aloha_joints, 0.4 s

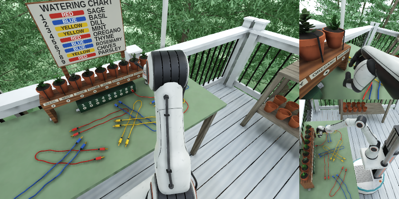R joints 27 31 98 -79 16 117, 733 -359 89, 45 5 -89, 30 -95 10, 10, tips 24 44 155, 25 89 157, 9 62 106, -14 57 94, -30 55 84. Torso joints 471. Base. Head -33 44. Camera 11 110 721, 61 -39 -69, -54 -84 0
[0.466, 0.532, 1.709, -1.372, 0.282, 2.047, 0.08, 0.024, 0.044, 0.155, 0.025, 0.089, 0.157, 0.009, 0.062, 0.106, -0.014, 0.057, 0.094, -0.030, 0.055, 0.084, 0.471, 0.000, 0.000, 0.000, -0.571, 0.766]

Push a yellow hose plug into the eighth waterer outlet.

[0.551, 0.605, 1.578, -0.801, 0.197, 1.434, 0.08, 0.024, 0.044, 0.155, 0.025, 0.089, 0.157, 0.009, 0.062, 0.106, -0.014, 0.057, 0.093, -0.029, 0.055, 0.084, 0.471, 0.000, 0.000, 0.000, -0.571, 0.767]
